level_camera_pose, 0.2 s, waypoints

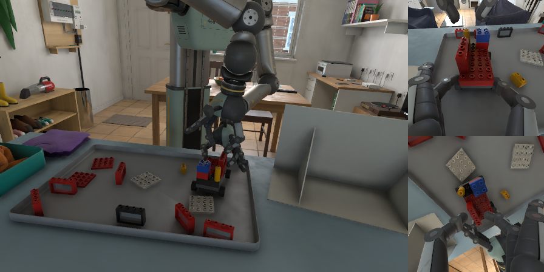R 60 269 601, -11 99 9, -81 -14 57, 30, tips 0 -25 145, 23 98 133, 0 23 146, -23 103 129. L 65 360 678, -24 44 -87, -95 7 29, 58, tips 0 40 145, 23 -82 144, 0 -36 146, -23 -84 143. Base. Camera 410, 2 38 92, 100 -6 0
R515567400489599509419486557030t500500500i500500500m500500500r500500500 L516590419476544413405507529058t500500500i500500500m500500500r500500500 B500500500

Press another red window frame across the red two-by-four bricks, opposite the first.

R513566397490599510428486568030i500505496r500499500 L516590420476544413405508530044t500488499m500517497r500495496
